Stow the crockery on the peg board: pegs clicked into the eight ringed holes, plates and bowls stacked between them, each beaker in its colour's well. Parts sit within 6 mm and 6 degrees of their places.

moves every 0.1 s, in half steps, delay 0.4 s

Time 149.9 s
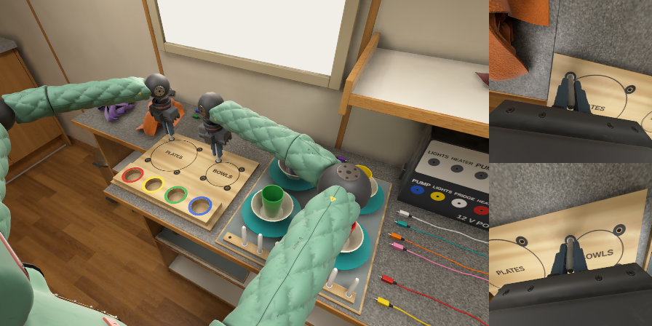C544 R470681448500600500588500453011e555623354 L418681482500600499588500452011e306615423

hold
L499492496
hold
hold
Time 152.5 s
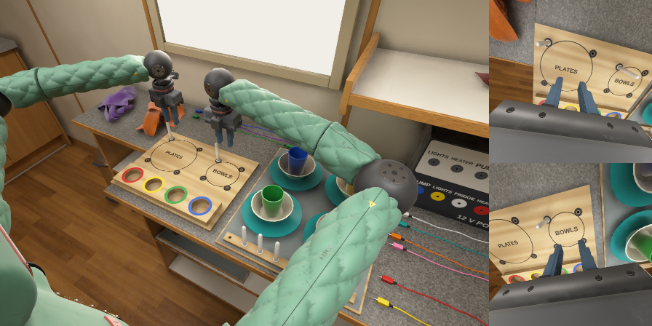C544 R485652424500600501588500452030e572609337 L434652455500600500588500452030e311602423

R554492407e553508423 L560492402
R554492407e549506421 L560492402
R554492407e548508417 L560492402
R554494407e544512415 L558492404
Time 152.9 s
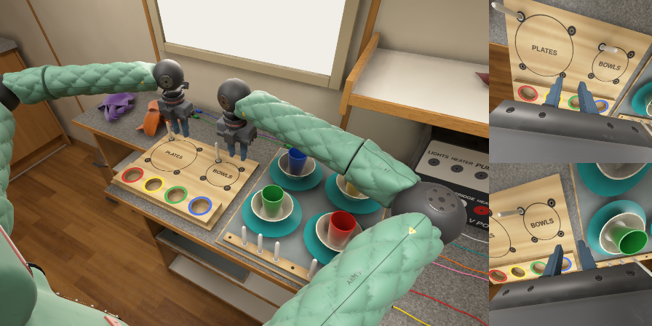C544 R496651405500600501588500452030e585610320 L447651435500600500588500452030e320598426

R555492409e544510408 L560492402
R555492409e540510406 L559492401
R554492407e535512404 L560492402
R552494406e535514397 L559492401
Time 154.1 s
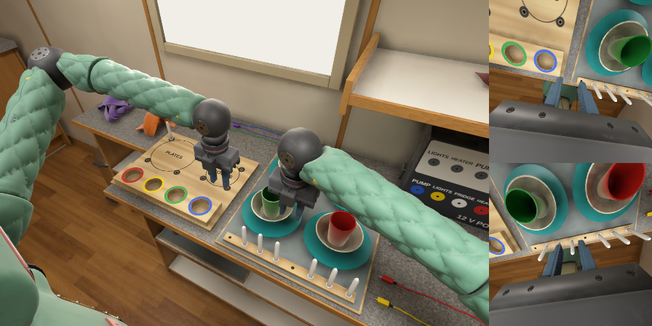C544 R529649350500600501588500452030e609614255 L483648377500600500588500452030e370583431

R521536460 L530538448
R506530482 L511534473
R499520496 L501526492
R496512501 L497518500
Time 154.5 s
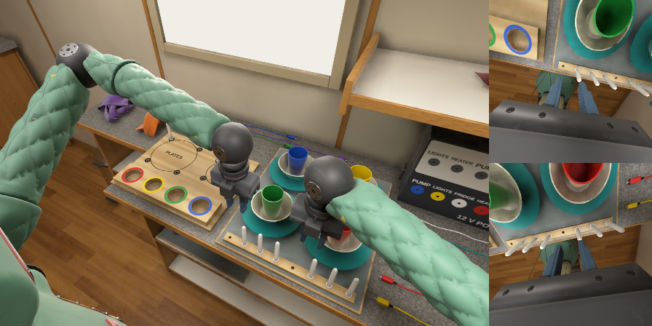C544 R539654334500600501588500452030e609619232 L495652359499600500588500452030e391581428

R497510500 L497514500
R499506498 L499506498
hold
hold
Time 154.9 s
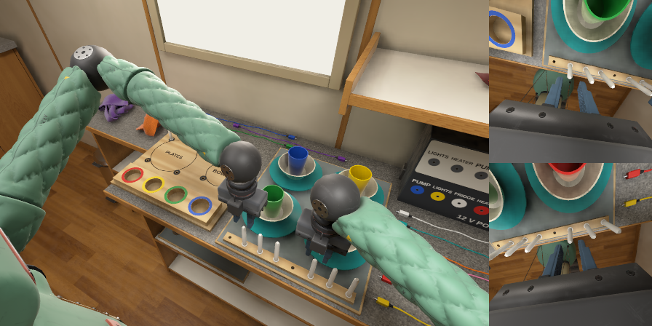C544 R540660332500600500588500452030e609621228 L497659355500600500588500452030e396584428

hold
hold
hold
R494496499 L496498501
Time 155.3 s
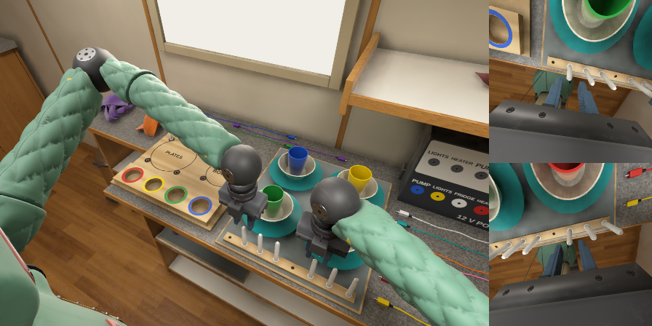C544 R541661332500600500588500452030e609621228 L497660355500600500588500452030e396584428

R493496501 L494500502
hold
hold
hold
R499514498 L499514498
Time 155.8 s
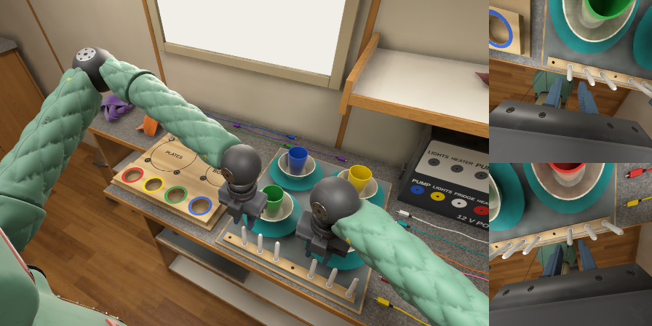C544 R540660332500600500588500452030e609621228 L497660356500600500588500452030e396585428

R500534500500500500492 L499534498502500499492
R500560500 L499562498
R497576500e500522497 L497578500e523546507
R496568498 L497570500e518538506
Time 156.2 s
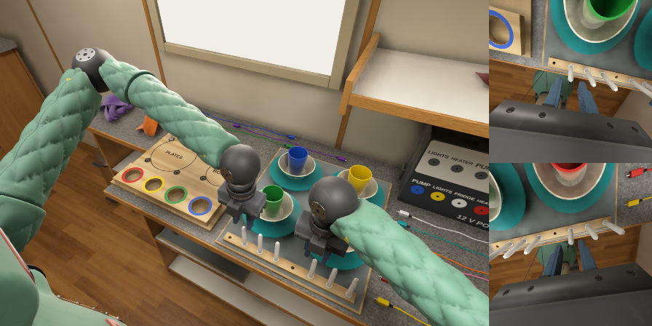C544 R540661332500600500588500452030e609622228 L496661356500600500588500452030e396585429

R497546500 L496546498e514530504
R499520498 L496520498
hold
hold
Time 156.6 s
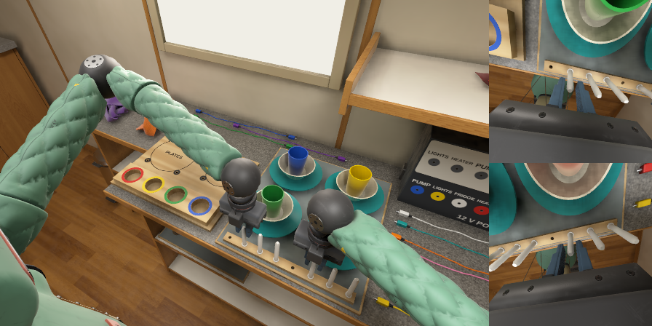C544 R540674332500600500588500452022e609626227 L497674356500600500588500452022e399592430

R497496500500500500478 L499496498500500500478
hold
hold
hold
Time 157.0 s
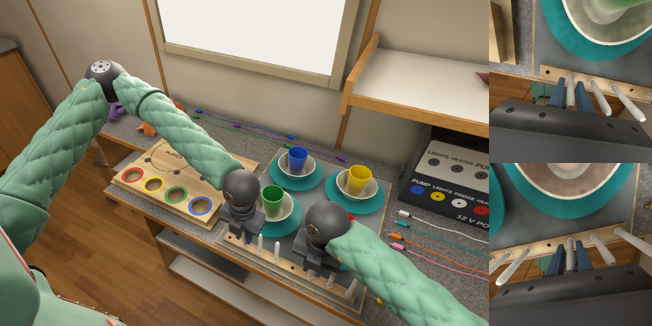C544 R540679332500600500588500452022e609627227 L496679356500600500588500452022e399594430

R496494498 L497496500
R496480498 L497484500
R496462501 L496468501
R493432511 L491452515
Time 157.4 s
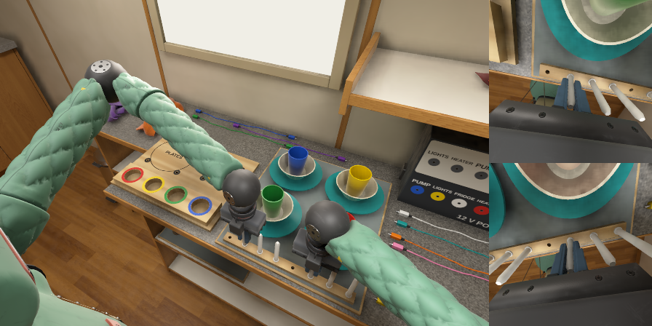C544 R540679332500600500588500452011e609627227 L497679356500600500588500452011e400594430

R486408524 L482446532
R477406547e505468576 L471450562
R466418569e505464601 L462460583e418496513
R458436585e501468618 L456470595e412502512
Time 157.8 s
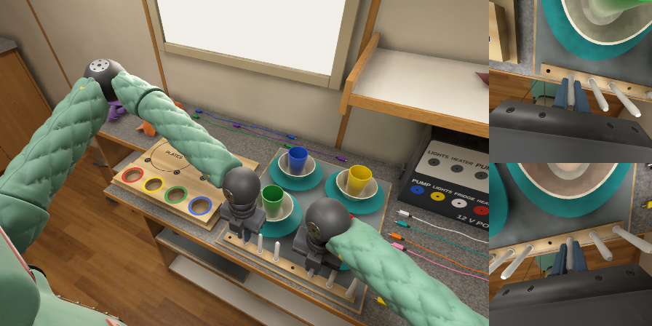C544 R540674332500600500588500452011e609625228 L496675356500600500588500452011e397591430

R455450593e494474626 L456478598e414508511
R453466598e488480628 L456486598e417516508
R453474598 L457488597e423518506
R451482599 L457490597e424520505
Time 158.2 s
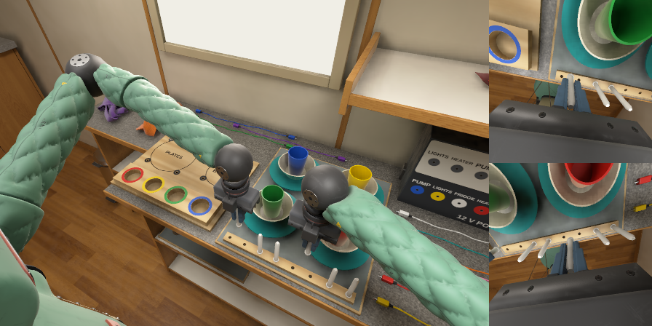C544 R535656343500600500588500452011e610617247 L490665370500600500588500452011e380589432

R451488602 L456492598e430522503
R451494602 L455496596e433520500
R450496603 L454496599
R450498603 L456496601
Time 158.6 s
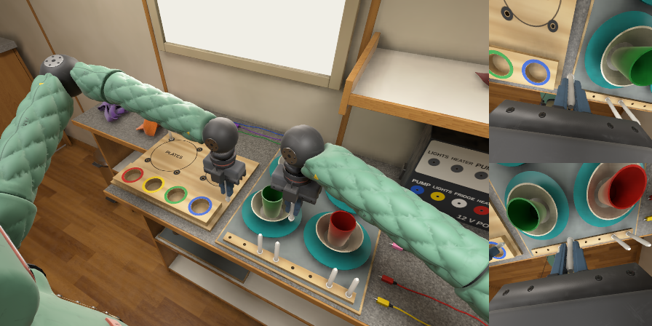C544 R526650364500600499588500452011e606612273 L482663391500600500588500452011e362592433

R450498603 L456496598
R451500602 L457496597e453520497
R453504600 L457498597e461516496
R453510600 L457498597e466520497
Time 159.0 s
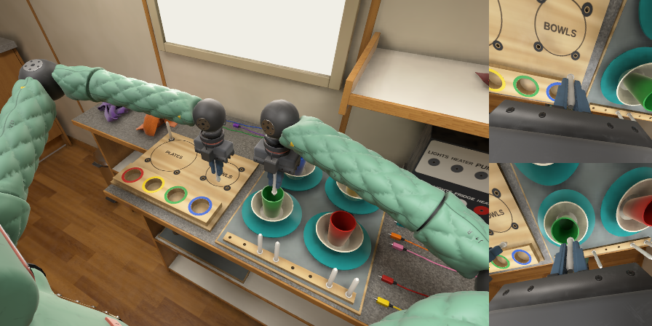C544 R515649388500600499588500452011e599611296 L472662414500600500588500452011e347595433

R454516599 L457500597e472520497
R456528598 L459504598e475520497
R459538592 L459508595e482522500
R463558582 L459516592e488526502
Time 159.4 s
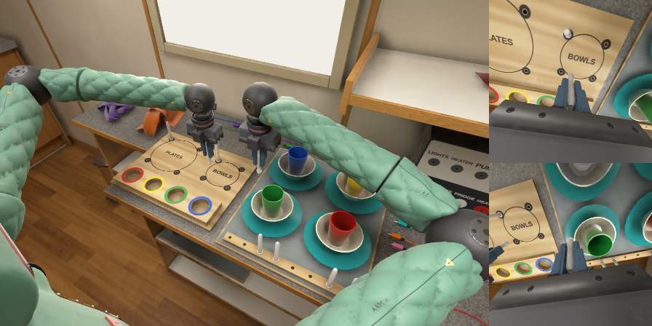C544 R506650407500600499588500452011e588610317 L464663432500600500588500452011e336598431

R469572566 L463524587e493528503
R482576541 L472534564e502528506
R494566518 L486538537e508524506
R501544502 L496530514
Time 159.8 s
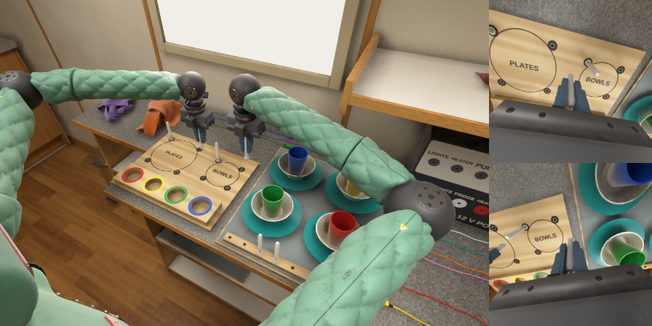C544 R495659430500600499588500452011e576614333 L454665455500600500588499452011e330602430

R502526496 L498518501
R500512497 L499512496
R500512497 L500510497
L502506499
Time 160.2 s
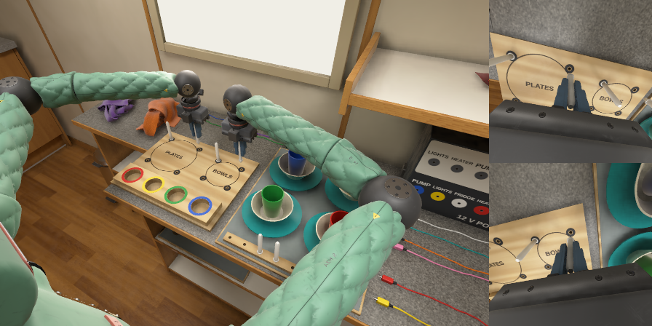C544 R493672436500600500588500452011e573621337 L450672465500600500588500452011e328606430

hold
R500496497
hold
hold
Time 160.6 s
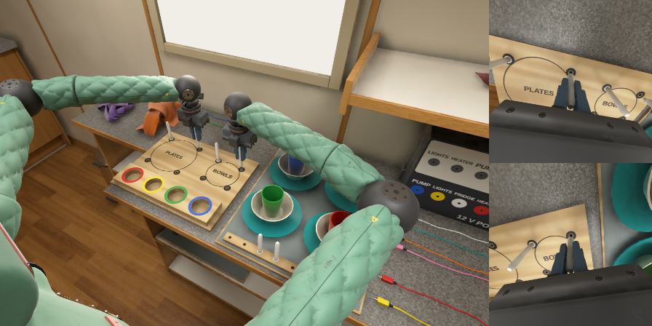C544 R493676436500600500588500452011e573622338 L449675465500600500588500452011e328607431

hold
R502498496 L502496496
R503498495 L503496495
hold
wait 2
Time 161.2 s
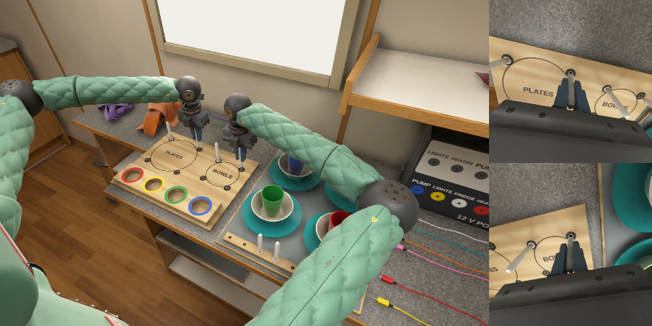C544 R493676436500600500588500452011e573622337 L450676465500600500588500452011e328607431

R502504499 L499504498
R500510500 L499510498
R500514500 L499514498
R500514497 L500514497
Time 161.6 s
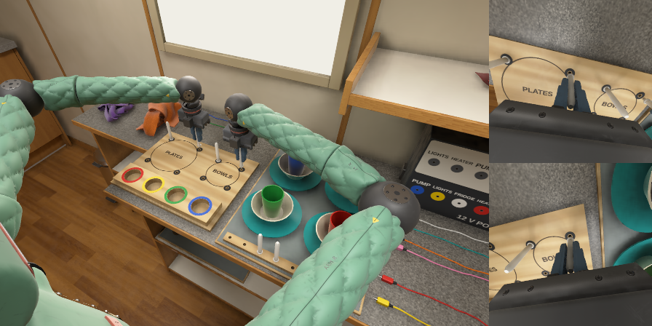C544 R493676435500600500588500452011e573622337 L450676465500600500588500452011e328607431

R500516497 L500518497
R500520497 L500520497
R500524497 L500524497
R500528497 L502526499
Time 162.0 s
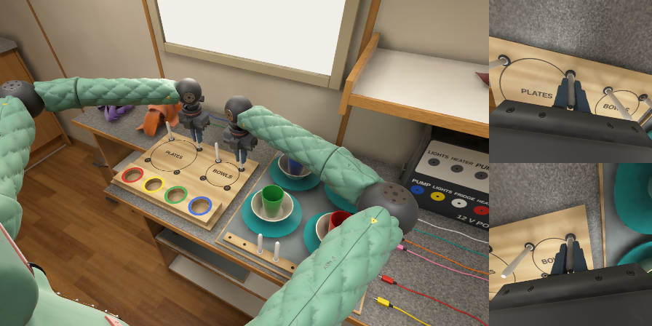C544 R493679435500600500588500452011e573624337 L449679465500600500588500452011e328608431

R502528499 L502526499
R502520499 L502518499
R500506497 L502506499
R500496497 L500496497
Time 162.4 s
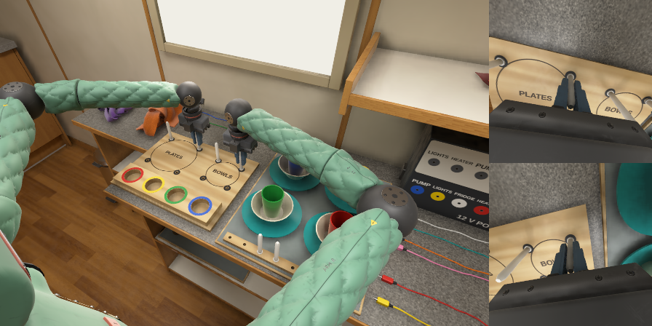C544 R493681435500600501588500452011e573625337 L449681465500600501588500452011e328610431

R500494497 L500492497
Le510496502
hold
hold
